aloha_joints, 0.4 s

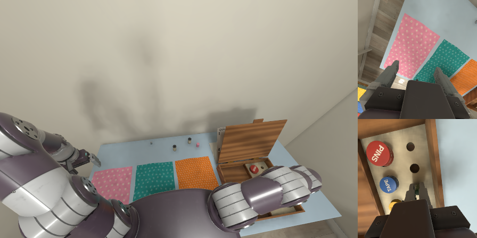R joints 82 72 35 31 20 42 -97, 180 -683 48, 23 1 -97, 0 -100 -1, 13. L joints 41 15 10 119 0 35 -22, 307 404 334, 1 0 -100, 34 -94 0, 94. Torso joints 851. Base. Camera 20 -13 927, 68 -9 -72, -14 -99 0
[0.723, 0.266, 0.169, 2.081, 0.003, 0.618, -0.381, 1.00, 1.435, 1.255, 0.609, 0.546, 0.351, 0.738, -1.698, 0.14, 0.851, 0.000, 0.000, 0.000]

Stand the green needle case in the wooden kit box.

[0.723, 0.266, 0.169, 2.081, 0.003, 0.618, -0.380, 1.00, 1.434, 1.255, 0.610, 0.547, 0.352, 0.736, -1.697, 0.30, 0.851, 0.000, 0.000, 0.000]
